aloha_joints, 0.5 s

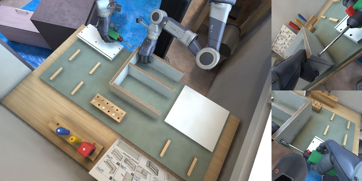R joints 74 67 -114 119 57 -63 59, 325 -147 116, -40 27 -87, 91 5 -41, 35, tips 15 19 125, 20 69 125, 4 69 125, -13 69 122, -28 67 110. L joints 24 47 -118 112 4 -102 93, 323 59 68, 2 18 -98, -100 2 -1, 10, tips 5 -30 123, 22 -55 125, 4 -55 124, -13 -55 121, -28 -55 109. Torso joints 683. Base. Camera 786 240 840, -33 -14 -93, -55 83 7
[0.427, 0.818, -2.064, 1.956, 0.071, -1.774, 1.627, 0.10, 0.005, -0.030, 0.123, 0.022, -0.055, 0.125, 0.004, -0.055, 0.124, -0.013, -0.055, 0.121, -0.028, -0.055, 0.109, 1.297, 1.165, -1.987, 2.085, 0.988, -1.093, 1.023, 0.37, 0.015, 0.019, 0.125, 0.020, 0.069, 0.125, 0.004, 0.069, 0.125, -0.013, 0.069, 0.122, -0.028, 0.067, 0.110, 0.683, 0.000, 0.000, 0.000]

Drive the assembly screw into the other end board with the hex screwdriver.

[0.421, 0.813, -2.081, 1.946, 0.056, -1.759, 1.637, 0.00, 0.019, -0.077, 0.097, 0.019, -0.031, 0.112, 0.005, -0.045, 0.119, -0.012, -0.048, 0.118, -0.027, -0.052, 0.108, 1.278, 1.161, -1.976, 2.079, 1.006, -1.103, 1.035, 0.22, 0.025, 0.072, 0.099, 0.021, 0.044, 0.116, 0.004, 0.055, 0.120, -0.012, 0.063, 0.120, -0.028, 0.065, 0.110, 0.682, 0.000, 0.000, 0.000]
